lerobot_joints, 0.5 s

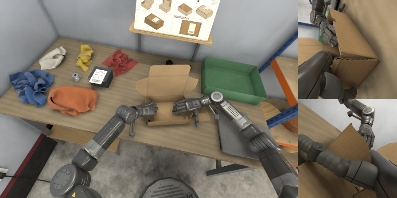R joints 61 30 -52 63 120 -68 -96, 574 -88 -9, 17 51 -84, -19 86 48, 62, tips 121 23 48, 22 106 124, 3 95 126, -13 87 121, -29 103 103. L joints 68 44 -64 95 83 -44 -65, 588 117 29, 58 -9 -81, 6 100 -6, 41, tips 15 -24 125, 21 -83 126, 4 -77 126, -13 -69 121, -27 -69 109. Torso joints 196. Base. Camera 211 214 734, 54 -14 -83, -16 -99 6
{"right_j1.pos": 61.2, "right_j2.pos": 30.4, "right_j3.pos": -52.0, "right_j4.pos": 63.3, "right_j5.pos": 120.4, "right_j6.pos": -68.3, "right_j7.pos": -96.3, "right_grip.pos": 65, "right_thumb_x.pos": 121.4, "right_thumb_y.pos": 23.1, "right_thumb_z.pos": 48.4, "right_index_x.pos": 21.5, "right_index_y.pos": 106.0, "right_index_z.pos": 124.1, "right_middle_x.pos": 3.1, "right_middle_y.pos": 94.9, "right_middle_z.pos": 126.3, "right_ring_x.pos": -12.6, "right_ring_y.pos": 87.2, "right_ring_z.pos": 121.5, "right_little_x.pos": -29.1, "right_little_y.pos": 103.0, "right_little_z.pos": 102.7, "left_j1.pos": 67.7, "left_j2.pos": 44.2, "left_j3.pos": -64.4, "left_j4.pos": 95.1, "left_j5.pos": 83.3, "left_j6.pos": -44.2, "left_j7.pos": -65.3, "left_grip.pos": 43, "left_thumb_x.pos": 15.2, "left_thumb_y.pos": -23.6, "left_thumb_z.pos": 124.7, "left_index_x.pos": 20.7, "left_index_y.pos": -83.1, "left_index_z.pos": 125.5, "left_middle_x.pos": 4.2, "left_middle_y.pos": -76.8, "left_middle_z.pos": 125.7, "left_ring_x.pos": -12.7, "left_ring_y.pos": -69.3, "left_ring_z.pos": 121.4, "left_little_x.pos": -27.3, "left_little_y.pos": -68.8, "left_little_z.pos": 109.2, "t1.pos": 196.1, "forward.pos": 0.0, "left.pos": 0.0, "turn_left.pos": 0.0}

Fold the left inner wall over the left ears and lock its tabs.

{"right_j1.pos": 60.6, "right_j2.pos": 29.6, "right_j3.pos": -52.1, "right_j4.pos": 61.3, "right_j5.pos": 120.9, "right_j6.pos": -69.0, "right_j7.pos": -96.9, "right_grip.pos": 65, "right_thumb_x.pos": 121.4, "right_thumb_y.pos": 23.1, "right_thumb_z.pos": 47.8, "right_index_x.pos": 22.2, "right_index_y.pos": 107.5, "right_index_z.pos": 122.9, "right_middle_x.pos": 5.0, "right_middle_y.pos": 93.6, "right_middle_z.pos": 123.5, "right_ring_x.pos": -12.5, "right_ring_y.pos": 87.2, "right_ring_z.pos": 121.4, "right_little_x.pos": -27.9, "right_little_y.pos": 104.0, "right_little_z.pos": 102.7, "left_j1.pos": 61.1, "left_j2.pos": 47.2, "left_j3.pos": -60.1, "left_j4.pos": 96.3, "left_j5.pos": 90.0, "left_j6.pos": -35.0, "left_j7.pos": -74.7, "left_grip.pos": 33, "left_thumb_x.pos": 15.3, "left_thumb_y.pos": -32.7, "left_thumb_z.pos": 124.7, "left_index_x.pos": 20.8, "left_index_y.pos": -83.2, "left_index_z.pos": 125.5, "left_middle_x.pos": 4.2, "left_middle_y.pos": -75.9, "left_middle_z.pos": 125.1, "left_ring_x.pos": -12.7, "left_ring_y.pos": -70.3, "left_ring_z.pos": 121.3, "left_little_x.pos": -27.5, "left_little_y.pos": -62.2, "left_little_z.pos": 108.8, "t1.pos": 195.4, "forward.pos": 0.0, "left.pos": 0.0, "turn_left.pos": 0.0}
